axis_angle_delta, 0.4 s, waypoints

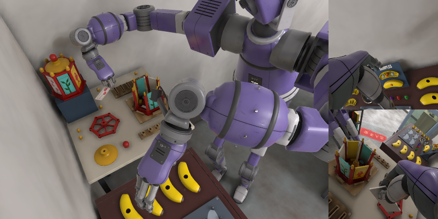R 338 -513 965, -10 -18 -98, 18 96 -20, 0, tips 15 41 124, 24 53 125, 7 54 125, -10 43 56. L 605 -7 1115, 0 0 -100, -100 0 0, 96, tips 15 12 123, 21 -106 124, 4 -106 125, -13 -107 122. Base. Camera 757 188 1632, -48 -46 -75, -62 78 -8

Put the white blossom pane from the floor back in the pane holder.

right position: 0.1 -0.5 -3.9; rotation: -0.09 0.09 0.99 28.6; gripper: 0.0; thumb: 0.9 4.3 -2.7; index: -0.6 -2.6 -1.5; middle: -0.3 -2.3 -1.5; ring: 0.0 0.0 0.0
left position: 0.0 0.0 0.0
base: 0.0 0.0 0.0
